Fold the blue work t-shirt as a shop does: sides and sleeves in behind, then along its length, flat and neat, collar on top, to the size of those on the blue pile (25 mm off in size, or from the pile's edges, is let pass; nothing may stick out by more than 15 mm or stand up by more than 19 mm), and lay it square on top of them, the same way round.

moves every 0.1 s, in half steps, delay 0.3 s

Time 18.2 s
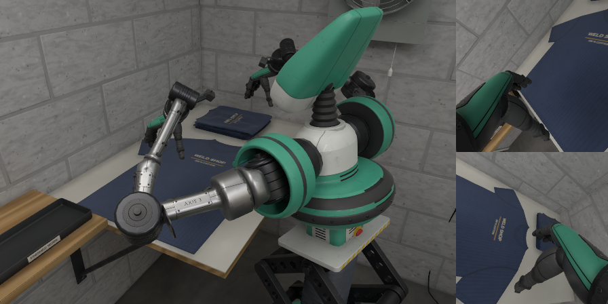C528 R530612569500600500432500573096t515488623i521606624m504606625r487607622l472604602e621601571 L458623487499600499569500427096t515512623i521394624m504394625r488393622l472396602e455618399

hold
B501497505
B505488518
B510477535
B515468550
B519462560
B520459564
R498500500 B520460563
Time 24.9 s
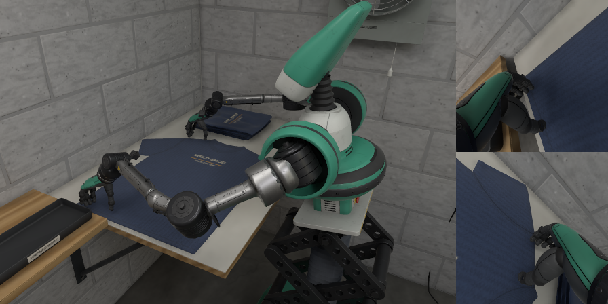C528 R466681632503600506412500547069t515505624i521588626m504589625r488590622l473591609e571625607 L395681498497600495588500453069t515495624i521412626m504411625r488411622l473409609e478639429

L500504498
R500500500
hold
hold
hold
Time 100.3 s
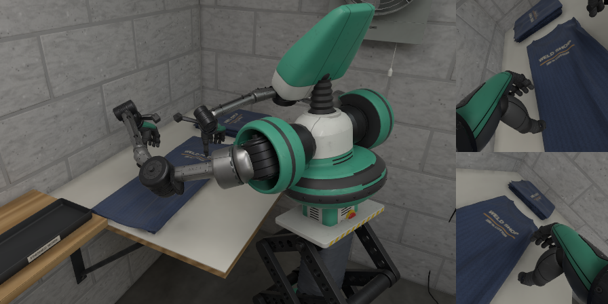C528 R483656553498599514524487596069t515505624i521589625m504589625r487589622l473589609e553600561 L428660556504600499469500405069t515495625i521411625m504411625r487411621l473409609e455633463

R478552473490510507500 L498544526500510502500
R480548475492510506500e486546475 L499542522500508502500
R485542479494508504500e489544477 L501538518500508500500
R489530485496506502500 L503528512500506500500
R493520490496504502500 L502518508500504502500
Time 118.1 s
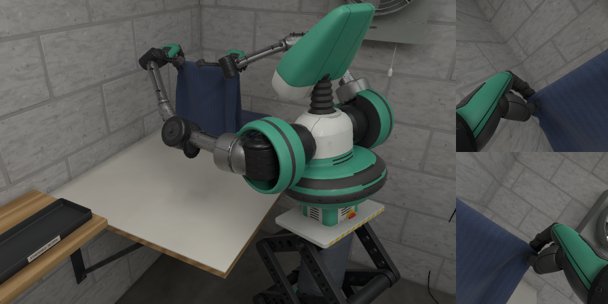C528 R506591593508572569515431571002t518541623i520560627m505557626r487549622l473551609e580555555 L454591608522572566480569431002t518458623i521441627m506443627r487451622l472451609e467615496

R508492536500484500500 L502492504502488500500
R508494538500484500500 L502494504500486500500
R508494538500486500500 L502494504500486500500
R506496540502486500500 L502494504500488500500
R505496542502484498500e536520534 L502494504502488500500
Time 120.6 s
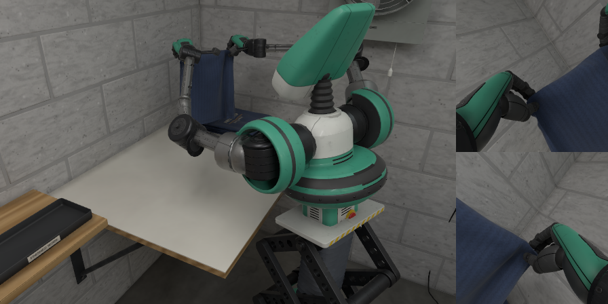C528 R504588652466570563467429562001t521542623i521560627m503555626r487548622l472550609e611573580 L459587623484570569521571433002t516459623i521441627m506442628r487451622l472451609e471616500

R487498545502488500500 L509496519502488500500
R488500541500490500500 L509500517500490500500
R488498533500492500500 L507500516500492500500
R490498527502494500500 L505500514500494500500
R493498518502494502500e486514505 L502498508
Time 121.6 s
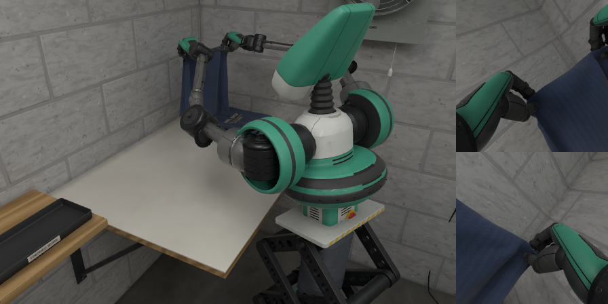C528 R498588671456569557458428555000t522542623i521560627m503555626r487548622l472550609e600579583 L461588631474569567530572437002t515459623i521441627m506442628r487452622l472451609e479611508

hold
hold
hold
R502500498
hold
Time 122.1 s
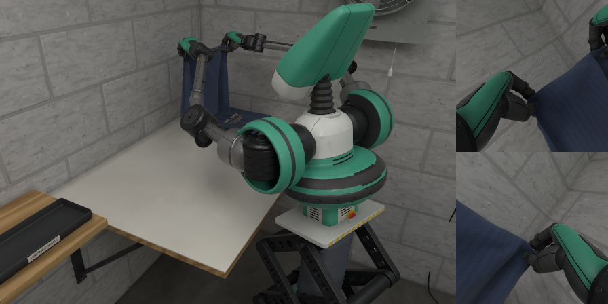C528 R498588671456569557458428555000t522542623i521560627m503555626r487548622l472550609e600579583 L462587631474569567530572437002t515459623i521441627m506442628r487452622l472451609e479611508

hold
hold
hold
hold
hold
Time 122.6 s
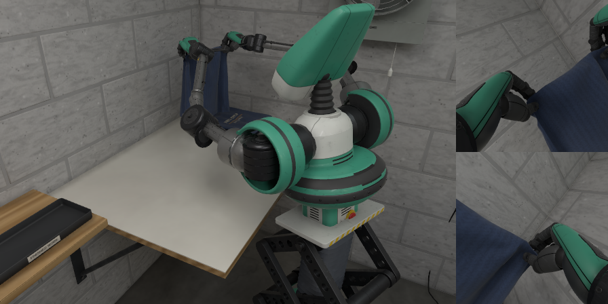C528 R498588671456569557458428555000t522542623i521560627m503555626r487548622l472550609e600579583 L462588631474569567530572437002t515459623i521441627m506442628r487452622l472451609e479612508

hold
hold
hold
hold
hold
Re500506504
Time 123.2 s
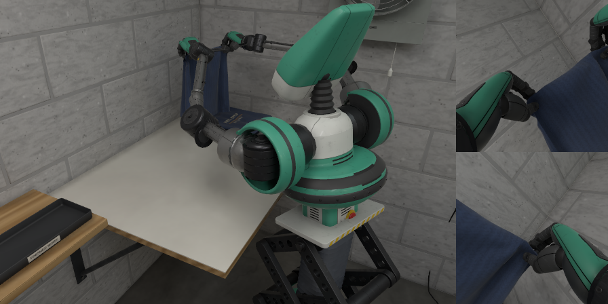C528 R498588671456569557458428555000t522542623i521560627m503555626r487548622l472550609e600579583 L461588631474569567530572437002t515459623i521441627m506442628r487452622l472451609e479612508

R500498498e505520510
R500498498e505536516
R500498498e505542516
Re501542516
R500494500500498500500e499540512 Le500498498
R500496498e495540510
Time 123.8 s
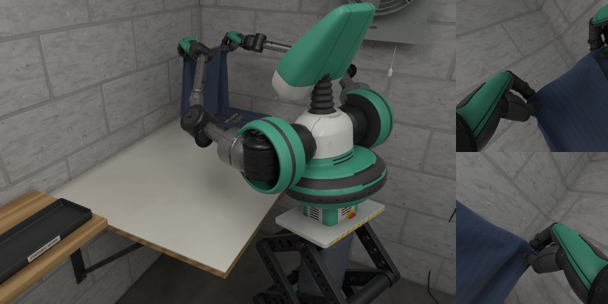C528 R498588671456569557458428555000t522542623i521560627m503555626r487548622l472550609e601583585 L462588631474569567530572437002t515459623i521441627m506442628r487452622l472451609e479611508

Re494544508
R498496498e488544507
R498498498502500500500e486544505
R498496498e484542503
R500496498e482540501
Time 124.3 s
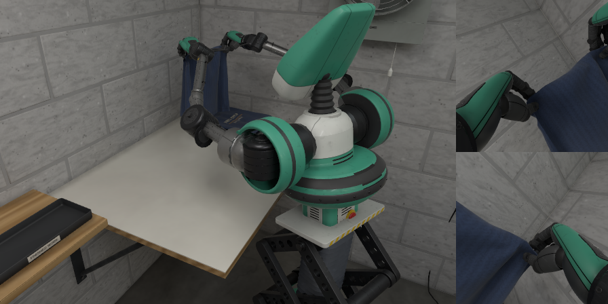C528 R498588671456570557457428555000t522542623i521560627m503555626r487548622l472550609e600594588 L462588631474569567530572437002t515459623i521441627m506442628r487452622l472451609e479611508

R500496498e478540499
Re476540495
Re474540494
R500496498e471536492
R500496498502500502500e467536490
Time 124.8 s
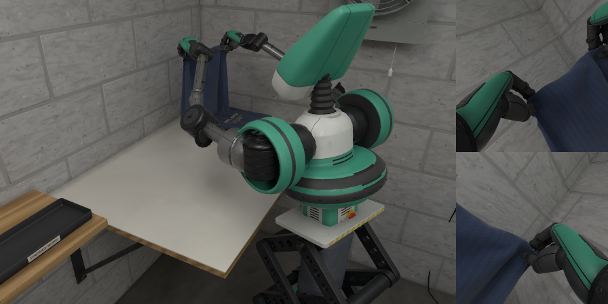C528 R498588671456570557457428555000t522542623i521560627m503555626r487548622l472550609e596605588 L462587631474569567530572437002t515459623i521441627m506442628r487452622l472451609e479611508

R500494498e465534486
R502494500e461530484
Re459526482
Re455522481
R500496498e456518477
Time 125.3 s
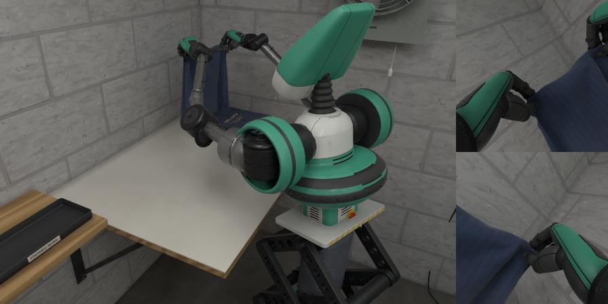C528 R498588671456569557458428555000t522542623i521560627m503555626r487548622l472550609e587615586 L462587631474569567530572437002t515459623i521441627m506442628r487452622l472451609e479611508

R502496498e456516475
R504494500e454510473
R502496500500502500500e456506473
Re473502482
hold
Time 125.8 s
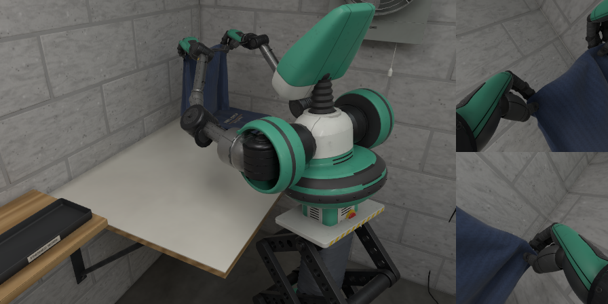C528 R498588671456570557457428555000t522542623i521560627m503555626r487548622l472550609e576621580 L462588631474569567530572437002t515459623i521441627m506442628r487452622l472451609e479611508

hold
hold
hold
hold
hold
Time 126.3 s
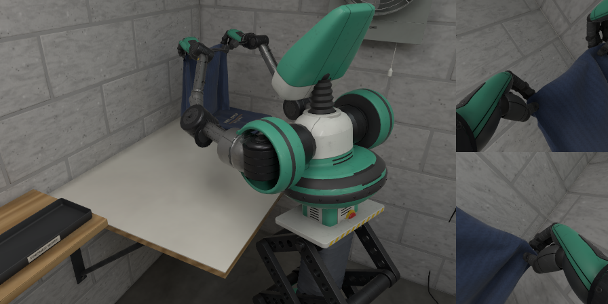C528 R498588671456570557458428555000t522542623i521560627m503555626r487548622l472550609e570622576 L462587631474569567530572437002t515459623i521441627m506442628r487452622l472451609e479611508

hold
B501496501
B504488505
B507478510
B511468514
B514458518
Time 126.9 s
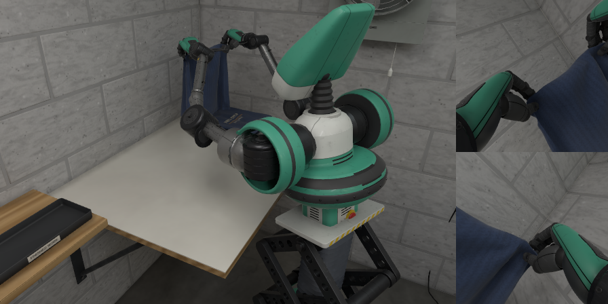C528 R498588671456570557458428555000t522542623i521560627m503555626r487548622l472550609e570622577 L461587631474569567530572438002t515459623i521441627m506442628r487452622l472451609e480611509

R504502506 B516451522
B518445524
B520441526
B521438528
B522436529
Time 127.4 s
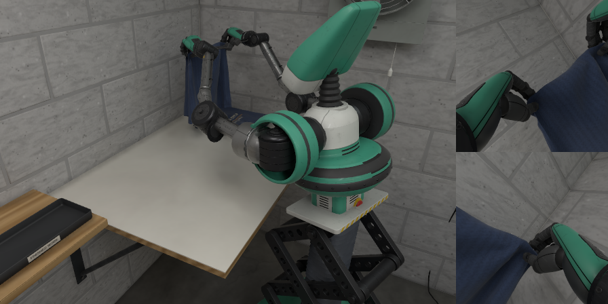C528 R497588683453570554454428553000t522542623i521560627m503555626r487548622l472550609e575622593 L463588641470569566534572439002t515459623i521441627m506442628r487452622l472451609e488611519

B522436529
B521439527
B519443525
B517449523
Rm501488494 B515456520
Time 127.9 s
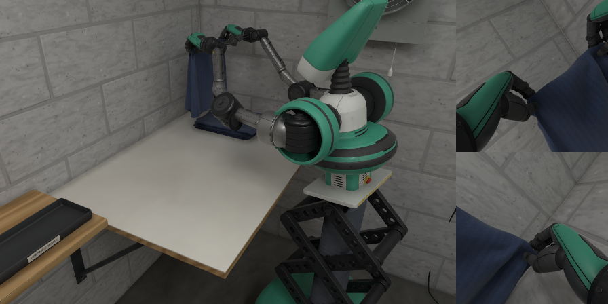C528 R495588704448570549449428548000t522542623i521560627m503554626r487548622l472550609e581622622 L465587659464569562540572443002t515459623i521441627m506442628r487452622l472451609e503611540

B512464516
B508473512
Ri498470487 B505484507
hold
Rm503488494
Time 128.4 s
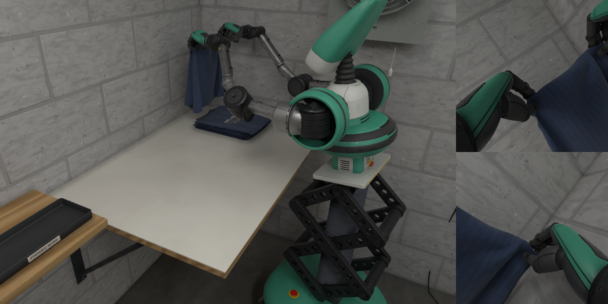C528 R491588720444570544446428544000t522542623i521560627m502554625r487548622l472550609e584622645 L466588673459569559544572446002t515459623i521442627m506442628r487452622l472451609e512611557

Ri499470486r500499500l500499500
hold
Rt499536479
hold
hold
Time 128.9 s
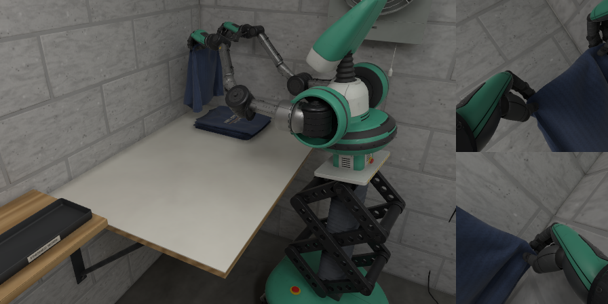C528 R490588721443570544445428543000t522542623i520560627m505553625r487548622l472550609e584622648 L465587673458569559545572447002t515459623i521442627m506442628r487452622l472451609e514611560

hold
hold
hold
hold
hold
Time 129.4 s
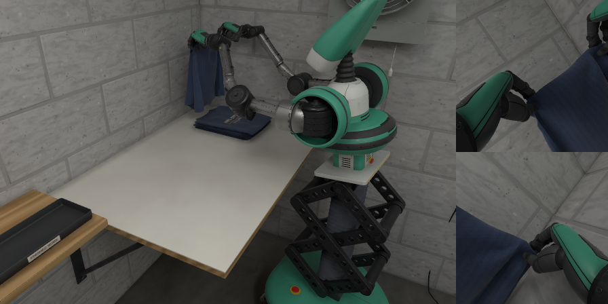C528 R491588721443570544445428543000t522542623i520560627m506553626r487547622l472549609e584622649 L465588674458569559545572447002t515459623i521442627m506442628r487452622l472451609e514611560

hold
hold
hold
hold
hold
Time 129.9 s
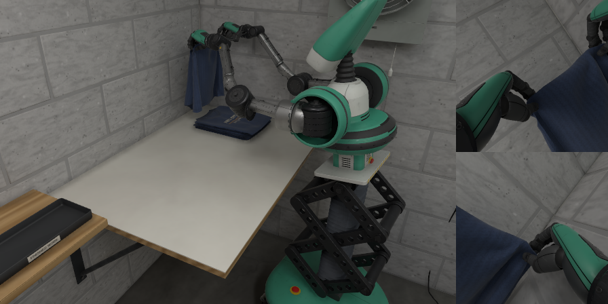C528 R491588722443570544445428543000t522542623i520560627m506553626r487547622l472549609e584622648 L465588674458569559545572447002t515459623i521442627m506442628r487452622l472451609e514611560

hold
hold
hold
hold
hold
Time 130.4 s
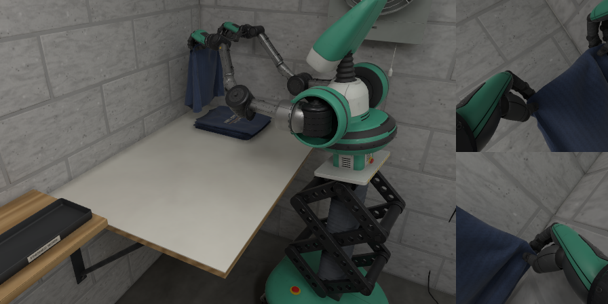C528 R491588722443570544445428543000t522542623i520560627m506553626r487547622l472549609e584622648 L465588674458569559545572447002t515459623i521442627m506442628r487452622l472451609e514611560

hold
hold
hold
hold
hold
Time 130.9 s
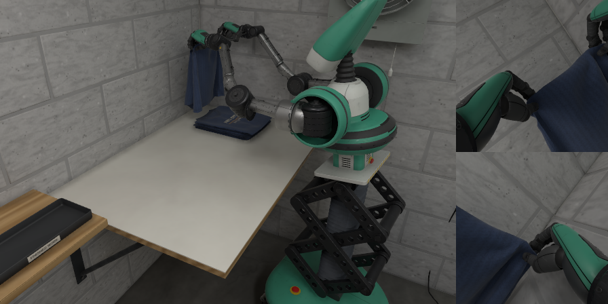C528 R491588722443570544445428543000t522542623i520560627m506553626r487547622l472549609e584622648 L465588674458569559545572447002t515459623i521442627m506442628r487452622l472451609e514611560

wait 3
R498498502 L498498502
R492500504e504492508 L492500504502500502500
R487500511502502502500e509486513 L486500507
R481502515504502504500e509480513 L479502511502498504500
R477500517504502506500e507476510 L475500514504498506500
R475502520504502506500e500472504 L475504516504498506500
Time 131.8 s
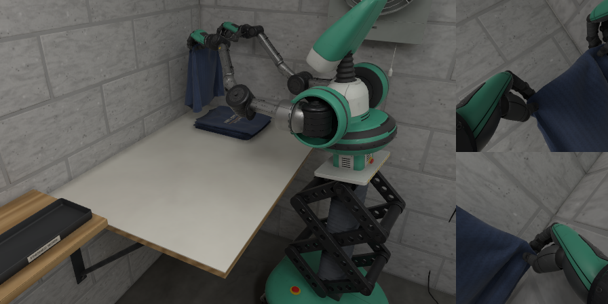C528 R489588722443570544445428543000t522542623i520560627m506553626r487547622l472549609e585621649 L464588675458569559544573448002t515459623i521442627m506442628r487452622l472451609e514611560

R475508522504502506500 L473508514504498506500
R475506518506502506500 L475508514506500506500
R477508515506502504500 L475510512e513484509
R481510513504502504500 L479510509504498504500e511480509
R483518511502502504500 L482516507504498504500e509488509
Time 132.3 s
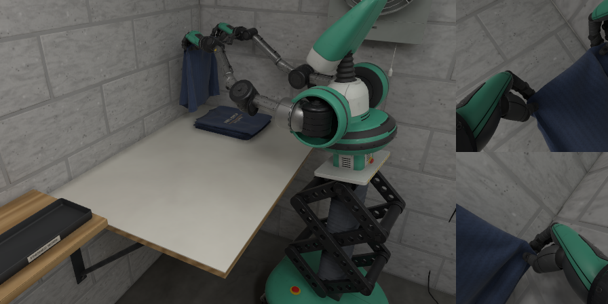C528 R483589728441565548449424541000t522542623i520560627m506554626r487547622l472549609e585614651 L457589679454565561542576450002t515459623i521442627m506442628r487452622l472451609e517608564

R485524509 L484524507e511490509
R488528507502500502500 L486528507e510492507
R492528504 L492526502e500502502
R502530498498500498500 L502528498498500498500e487512489
R509524491496502494500 L510526493496500494500e479512481
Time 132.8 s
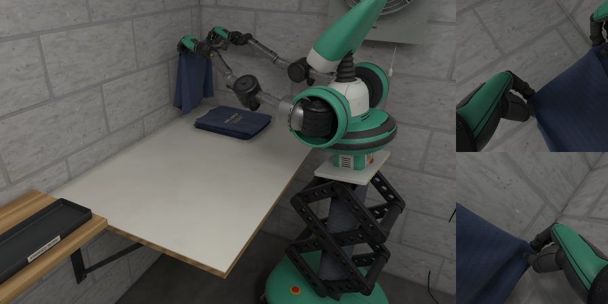C528 R477594731440562550451422539000t522542623i520560627m506554626r487547622l472549609e583606649 L451595682452562562540578453002t515459623i521442627m506442628r487452622l472451609e520604566

R519526489496502492500 L517526489494500492500
R525524486496502492500 L525526486494500492500
R527526484493502490500 L527526486494498494500
R525526484493500490500 L525524486494498492500
R523524487493500490500e516532507 L523524487491500491500
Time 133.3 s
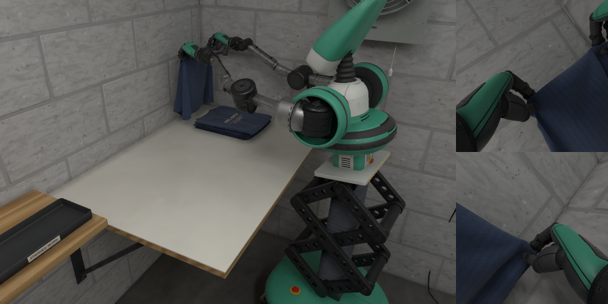C528 R479602730443566549449425541000t522542623i520560627m506554626r487547622l472549609e584615650 L453602681455566560543575450002t515459623i521442627m506442628r487452622l472451609e517607563

R523524487493500490500e523526515 L525522488491500491500t506463478
R523522487493500490500e527522518 L525522488491498491500
R525526486493498490500e527520518 L525522486491498491500
R525524486491498491500e521518513 L525522486491498491500
R525522486491500489500 L525522486491498491500
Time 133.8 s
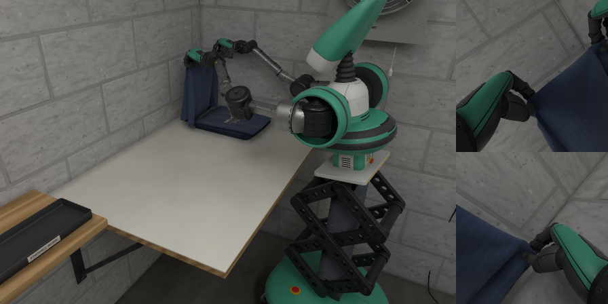C528 R486610726450573546443432546000t522542623i520560627m506553626r487547622l472549609e588626652 L460610677459573555549568446002t515459623i521442627m506442628r487452622l472451609e512612558

R525524486491500489500 L525524486489498491500
R525520486493500490500 L525522486492498493500
R525522486493500490500 L527522486491498491500
R525522486493498490500 L527522486491498491500
R525524486493498490500 L525522488492498493500
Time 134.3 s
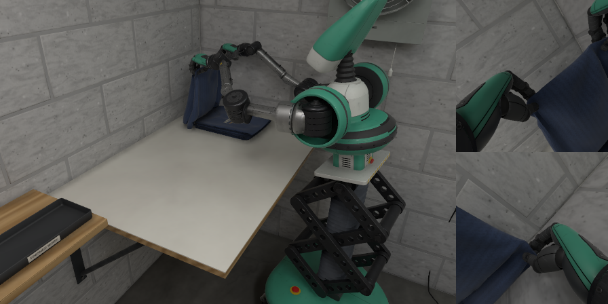C528 R493616722457581540437441550000t522542623i520559627m506553626r487547622l472549609e594632654 L467616674464580548555559441002t514459623i521442627m506442628r487452622l472451609e511615555

R527524486493500490500 L525524488494498492500
R527524486493500490500 L525524486493498490500e496504492
R525524486493498490500t499537478 L525524484493496490500e496502492
R525522486493498490500 L527522486494496492500
R525524486493498490500 L527524486494498492500
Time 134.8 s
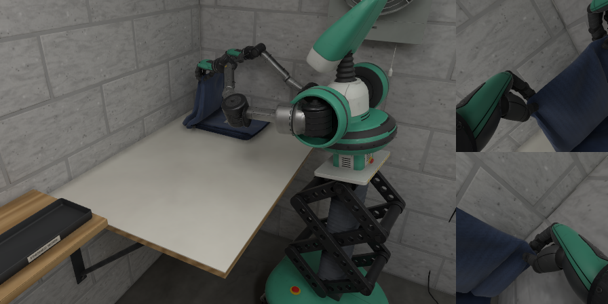C528 R501623719464586535432449553000t522541623i520559627m506553626r487547622l472549609e598637655 L475623670470586542561551439002t514459623i521442627m506442628r487452622l472451609e510618553

R525524486496498492500 L527522486493498490500
R525524486496500492500 L525524486493498490500
R525522486493500490500 L525524486494498492500
R525522486493498490500 L525522486494498492500
R521520489496498492500 L521518489496498492500
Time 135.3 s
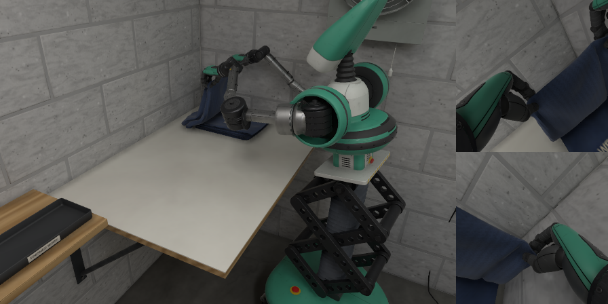C528 R508630715470590531427457554000t522541623i520559627m506553626r487547622l472549609e603642655 L482630666476590536566542438002t514459623i521442627m506442628r487452622l472451609e509620551

R517518491496500494500 L517516491496498494500
R514510493 L514512493496500496500
R508506496498500498500 L510506497498500496500
R504502498
R502500500500500498500
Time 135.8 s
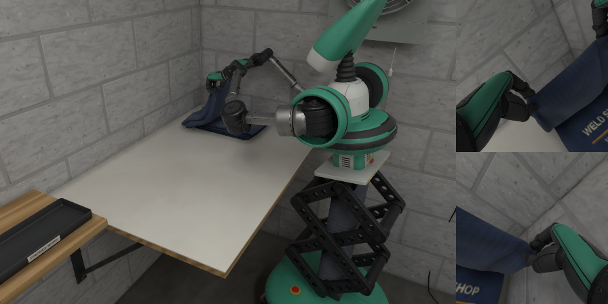C528 R514636712476593526424465555000t523541623i520559627m506553625r487547622l472549609e607646655 L488636663480593531570536438002t514459623i521442627m506442628r487452622l472451609e509623550

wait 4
R500498498
hold
hold
R500498500
hold
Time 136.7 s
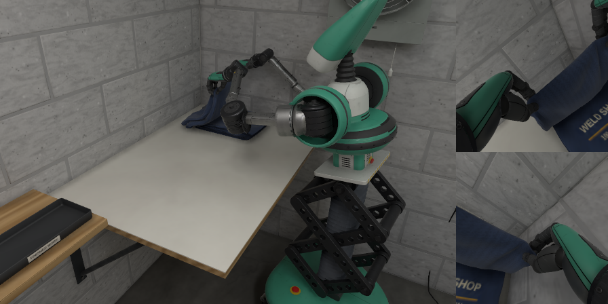C528 R514636711477594526424466555000t523541623i520559627m506553625r487547622l472549609e607646655 L488636663482593531570534437002t514459623i521443627m506442628r487452622l472451609e509623550

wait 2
R500498500
Re483508487
Re472514476
L500500498
L500498498
hold
R502498500
